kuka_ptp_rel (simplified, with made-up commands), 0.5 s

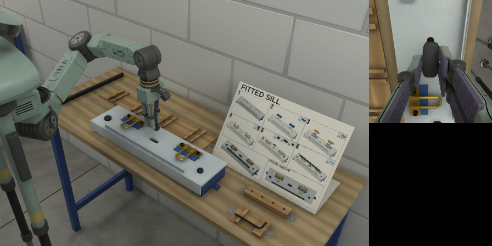R joints -33 110 68 116 63 96 -7, 561 -210 150, 0 -5 -100, -99 -13 1, 22. Torso joints 618. Base. Camera -132 -1146 976, 54 60 -59, 74 -67 1

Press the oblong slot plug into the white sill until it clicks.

PTP_REL {A1 -0.30, A2 -1.89, A3 3.46, A4 2.72, A5 3.10, A6 -2.88, A7 -1.79}
GRIP(10.3)
